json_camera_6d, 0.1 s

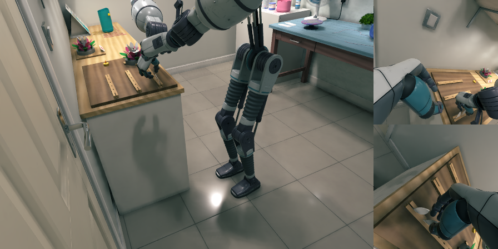R -183 -282 1364, 17 28 94, -81 58 -3, 16, tips 22 40 153, 34 76 155, 9 76 155. L -124 -285 1008, -6 2 100, 95 -30 6, 16, tips 22 -32 153, 23 -83 155, 9 -55 92. Base. Camera 1398, -7 -83 -56
{"right": {"position": [-0.183, -0.282, 1.364], "rotation": [0.556, 0.762, -0.333, -0.813, 0.582, -0.025], "gripper": 0.016, "thumb": [0.022, 0.040, 0.153], "index": [0.034, 0.076, 0.155], "middle": [0.009, 0.076, 0.155]}, "left": {"position": [-0.124, -0.285, 1.008], "rotation": [-0.301, -0.954, -0.003, 0.952, -0.301, 0.064], "gripper": 0.016, "thumb": [0.022, -0.032, 0.153], "index": [0.023, -0.083, 0.155], "middle": [0.009, -0.055, 0.092]}, "base": [0.000, 0.000, 0.000]}

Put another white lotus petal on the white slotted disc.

{"right": {"position": [-0.181, -0.279, 1.375], "rotation": [0.556, 0.761, -0.333, -0.813, 0.582, -0.026], "gripper": 0.016, "thumb": [0.022, 0.039, 0.153], "index": [0.034, 0.076, 0.155], "middle": [0.009, 0.076, 0.155]}, "left": {"position": [-0.124, -0.285, 1.008], "rotation": [-0.300, -0.954, -0.004, 0.952, -0.299, 0.064], "gripper": 0.017, "thumb": [0.022, -0.033, 0.153], "index": [0.023, -0.084, 0.156], "middle": [0.009, -0.055, 0.092]}, "base": [0.000, 0.000, 0.000]}
